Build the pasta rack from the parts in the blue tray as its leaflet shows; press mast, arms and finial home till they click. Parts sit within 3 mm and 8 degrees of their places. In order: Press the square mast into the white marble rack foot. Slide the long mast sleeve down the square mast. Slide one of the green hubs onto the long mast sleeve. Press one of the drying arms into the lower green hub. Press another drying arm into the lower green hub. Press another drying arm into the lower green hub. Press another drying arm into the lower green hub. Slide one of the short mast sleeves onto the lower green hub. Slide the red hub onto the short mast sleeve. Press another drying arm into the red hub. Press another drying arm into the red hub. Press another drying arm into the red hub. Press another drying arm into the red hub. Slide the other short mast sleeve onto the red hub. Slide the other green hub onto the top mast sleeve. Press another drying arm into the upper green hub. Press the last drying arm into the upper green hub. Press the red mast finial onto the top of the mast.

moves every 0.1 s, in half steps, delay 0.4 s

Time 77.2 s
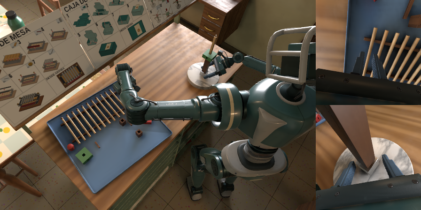C557 R586765485418558494492500600067e692727447 L472759432500600500424500435020e495682364

R504536501
R504542499
R507544497
hold
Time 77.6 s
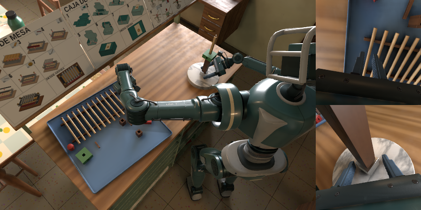C557 R585766485417556494492500600067e692728446 L472759431500600500424500435020e495682364

hold
R507548497 L496514501
R507550497 L492528500
L492540498498498500500
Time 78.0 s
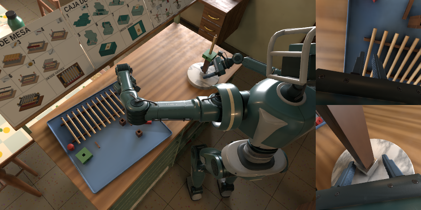C557 R585766485416554494493500600067e691728445 L472759431500600501424500435020e495682364

L494540501
L498538502
R509550496 L497532504
L497520504
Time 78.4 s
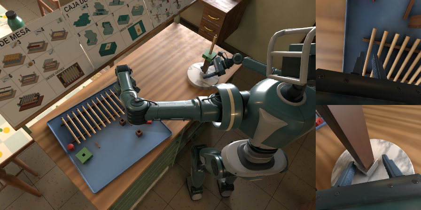C557 R585766485416553494493500600067e691729445 L472760431500600500424500435020e495682365

hold
hold
R509552498 L499502504500500500480
hold
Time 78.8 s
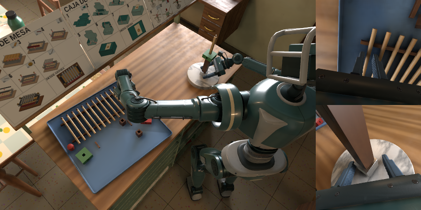C557 R585766485415553494493500600067e691729445 L471769431500600500424500435020e494684367

L500502502
hold
hold
hold
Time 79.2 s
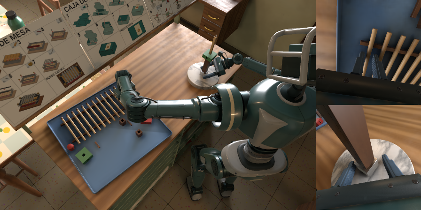C557 R585766485415553494493500600067e691729445 L471770431500600500424500435016e494684368

hold
hold
L497504505
L496504507
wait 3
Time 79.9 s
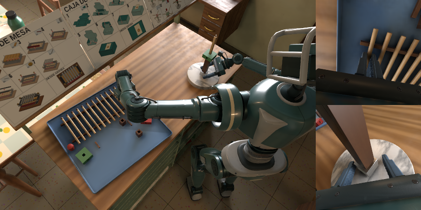C557 R585766485415553494493500600067e691729445 L471769430500600500424500435009e494684367

L499486504
L499466504
L505440505500496500500
L515426507500492502500
L538428514500480508500
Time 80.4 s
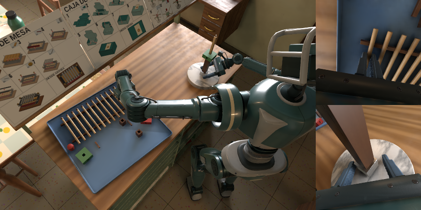C557 R585766485415553494493500600067e691729445 L471770431500600500424500435009e494684368

L563442521499464514500
L590458528497450516500
L609468534495440515500
L619472536492434511500
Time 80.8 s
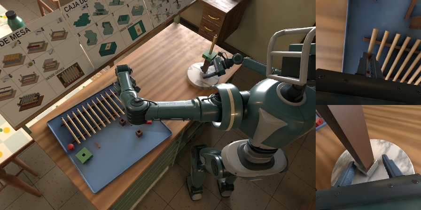C557 R585766485415553494493500600067e691729445 L472758431499600501426500433009e495682364

L621470538489432502500
L622468541489430496500
L624468541489430492500e508510591
L626468542490430490500e513502588
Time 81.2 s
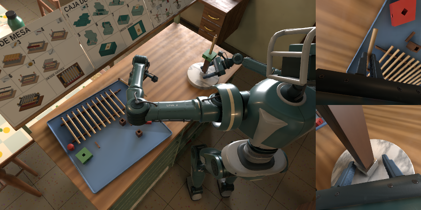C557 R585766485415553494493500600067e691729445 L490748436488599497452492413009e495681365

L624466543492430490500
L624466541490430490500
L625466539490430490500
L624466535490432490500
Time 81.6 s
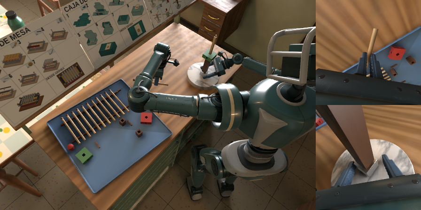C557 R585766485415553494493500600067e691729445 L515741444493599486499486401009e495685382

L619468536490436490500
L602476539491450492500
L581486545495466495500
L557494544499482496500
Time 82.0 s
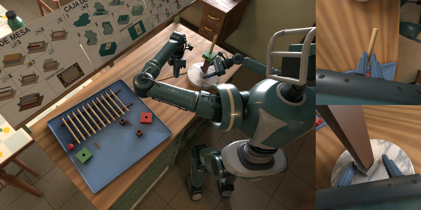C557 R585766485415553494493500600067e691729445 L538734451506598480539479410009e500685399

L535500538
L516502524
hold
hold
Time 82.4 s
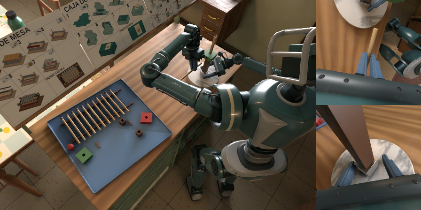C557 R585766485415553494493500600067e691729445 L562728458520596480570471434009e507686413

hold
hold
hold
L497504505
